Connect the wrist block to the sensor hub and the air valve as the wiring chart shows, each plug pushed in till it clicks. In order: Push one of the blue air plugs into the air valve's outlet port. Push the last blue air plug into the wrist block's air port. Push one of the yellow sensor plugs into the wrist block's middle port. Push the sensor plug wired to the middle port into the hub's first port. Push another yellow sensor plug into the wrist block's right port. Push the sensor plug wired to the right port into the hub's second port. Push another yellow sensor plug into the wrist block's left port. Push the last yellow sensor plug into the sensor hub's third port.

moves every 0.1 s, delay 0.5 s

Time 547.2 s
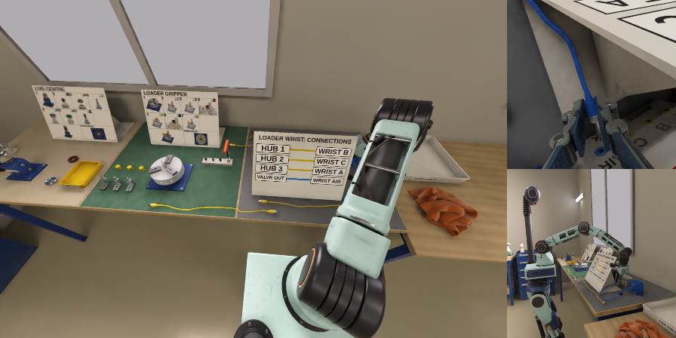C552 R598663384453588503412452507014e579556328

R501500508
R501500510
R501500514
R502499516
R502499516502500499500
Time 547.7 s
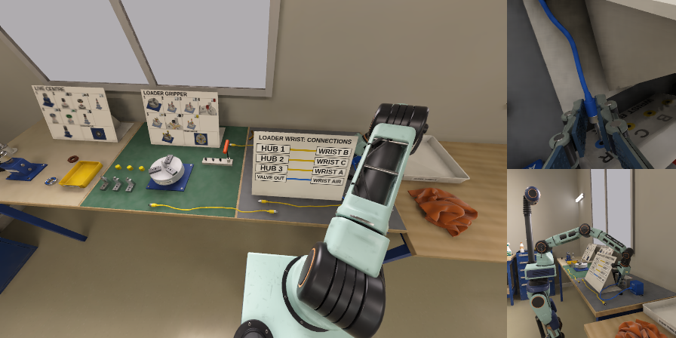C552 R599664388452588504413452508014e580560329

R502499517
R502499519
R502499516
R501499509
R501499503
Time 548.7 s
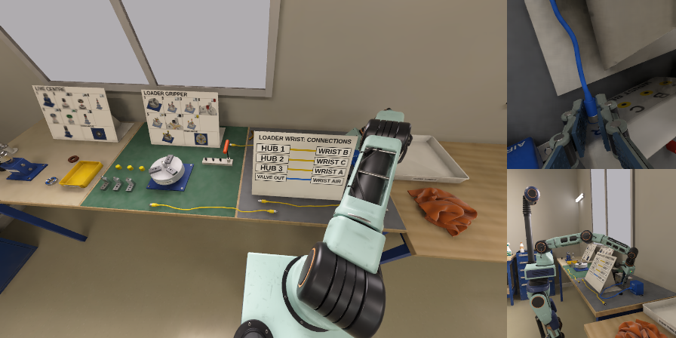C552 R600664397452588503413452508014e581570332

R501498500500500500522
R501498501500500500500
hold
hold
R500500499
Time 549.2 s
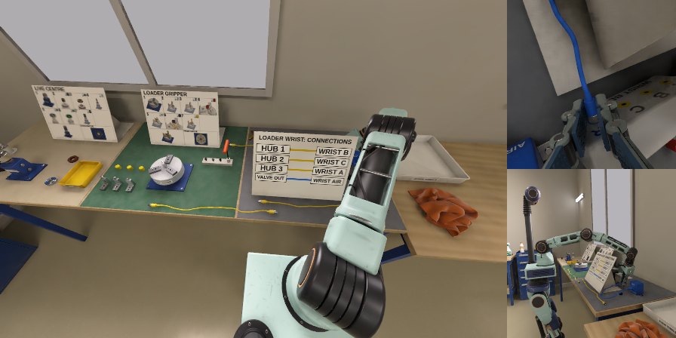C552 R600664396452588505413452508014e581568331

R503492496500502500500
R508482491500504499500
R515477480500508497500
R520478469499513496500e492454486
R522480460498517495500
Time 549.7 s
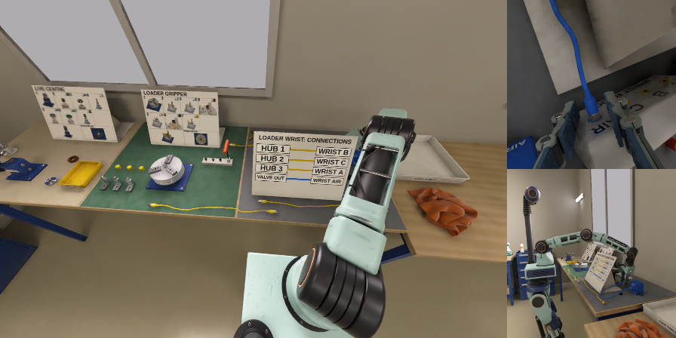C552 R600664397452588505413452508036e581569331

R520485456498519494500
R518488453497521493500
R514490451496523493500
R506492451495524493500
R498494451494525494500
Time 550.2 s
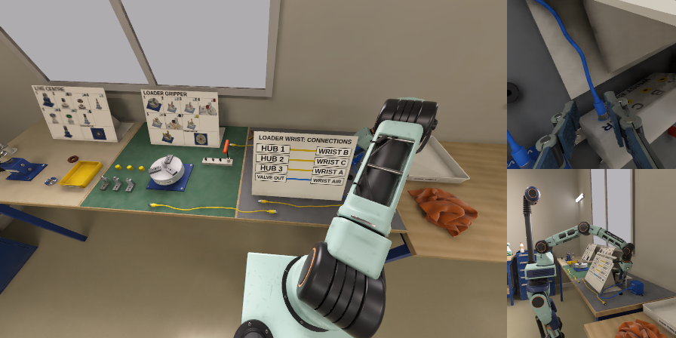C552 R607654386458590511413456523036e578548324

R487497456493525494500
R476500464492523495500
R463504473492522496500
R455507479492521496500e457484495
R451508483492519497500e457489498
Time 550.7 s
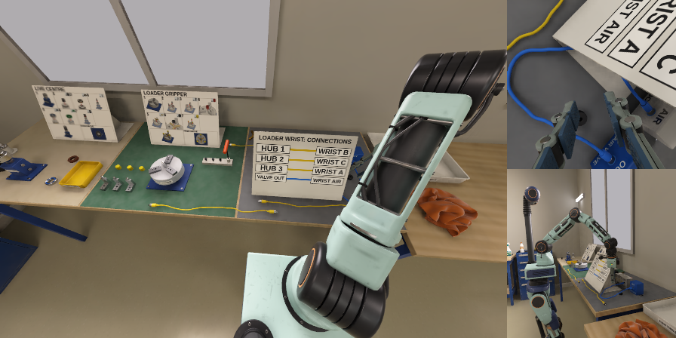C552 R614648359477595520426469560036e568525311

R450510487493519498500e460493500
R450512490493519498500
R451513492493518499500
R453513494494518500500
R458514497494517500500
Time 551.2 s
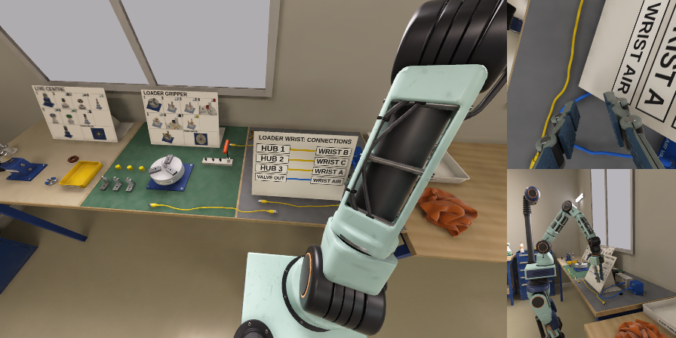C552 R596649342494599514458484589036e548513306

R468512499495513500500
R479508501497509500500
R490504500
R497501500500501501500
hold
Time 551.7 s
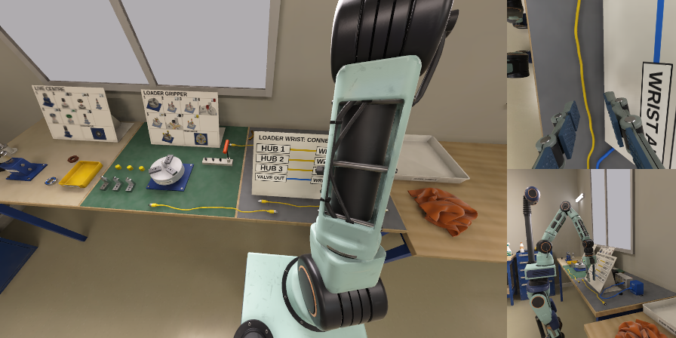C552 R570656337500600504491496600036e528514308

hold
R498510498500497500487
R495521496500494500482
R496527497500494500500
R497527498500496500500
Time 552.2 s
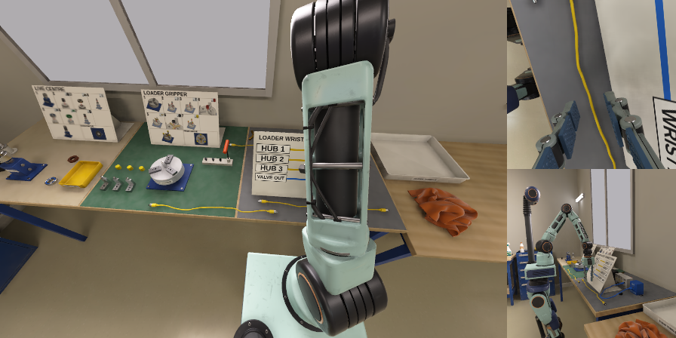C552 R562659337500600500503500600036e523515309

R498521499
R499513500
R500506500
hold
hold
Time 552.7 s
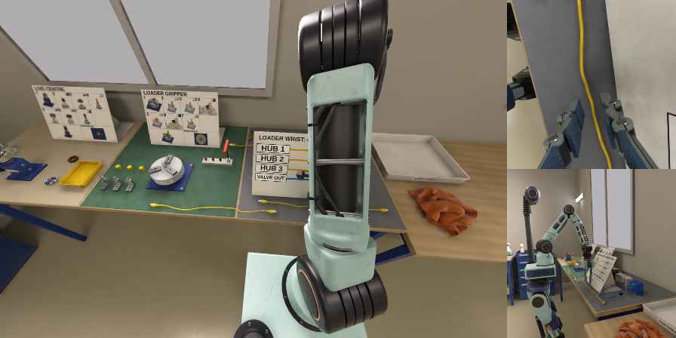C552 R561668336500600499495501600018e528520316

R500501500500500500491
R500501500500500500491
R500501500500500500484
hold
hold
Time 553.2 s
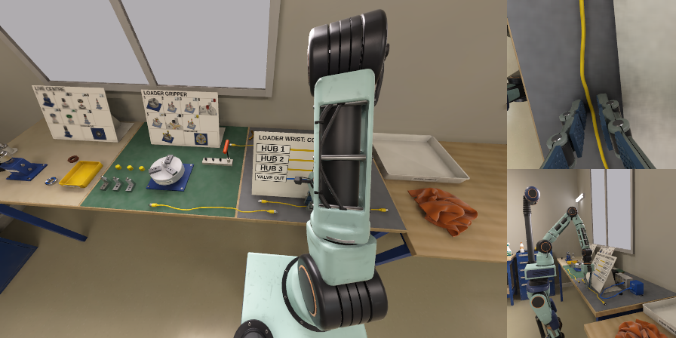C552 R560673336500600500495500600018e531522319

hold
hold
hold
R500491498
R500483495
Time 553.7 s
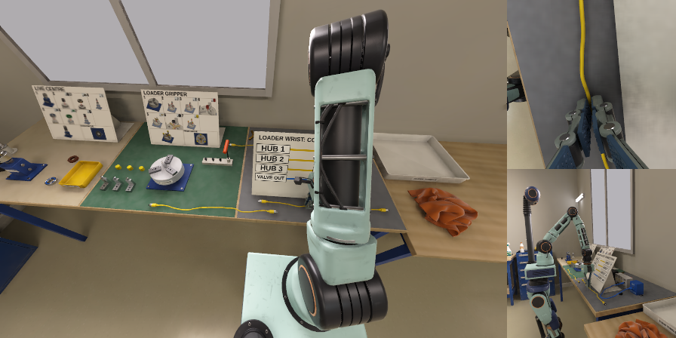C552 R560674336500600500494500600004e531522319

R499484489
R498491483
R498500481
R498508482
R499513489e516505507
R500515495e516508509
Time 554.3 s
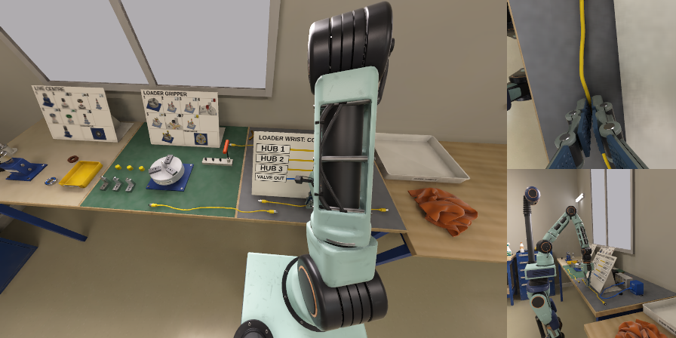C552 R560669334500600500494500600004e529518314

R500510498e511506506
Re505502502
hold
hold
R500500500500500500516
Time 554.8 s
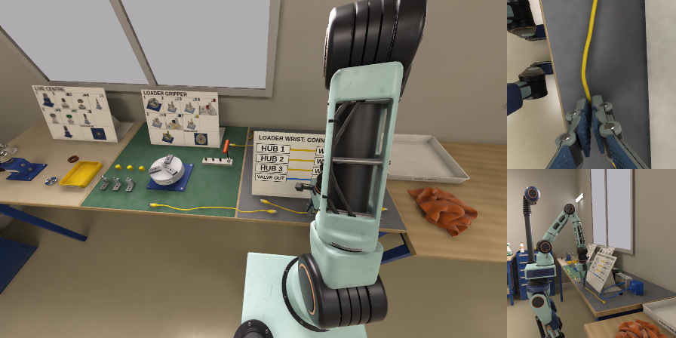C552 R559672326500600500494500600004e536518314

hold
hold
hold
R500498501500500500504
R500490503
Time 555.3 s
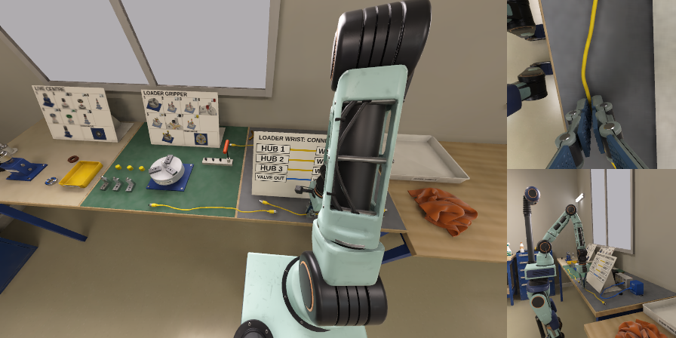C552 R559673326500600500494500600005e537519315

R499479506500500500504
R498469512499500500500
R497461518498501500504
R496456523497501500500e464490477
R497455525497501500505
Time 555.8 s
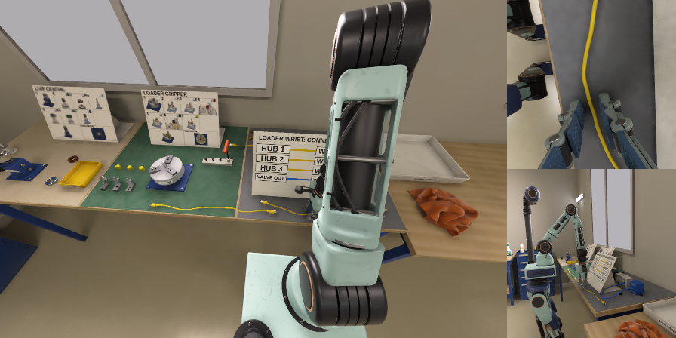C552 R559672326500600500494500600024e535518313

R497455527497501499500
R497456528496502499500
R496456529
R496457529497501500500
R496457529497501500500
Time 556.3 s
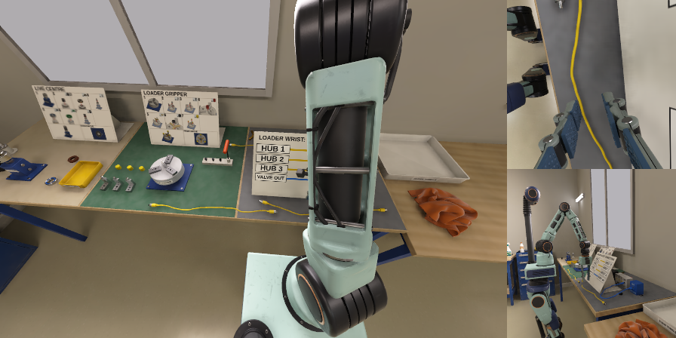C552 R558652335500600498495502600033e518511301

R496458530497501500500
R496458531497501500500e495506508
R496459531e496508512
R496461533497501500500
R496464536496502500500
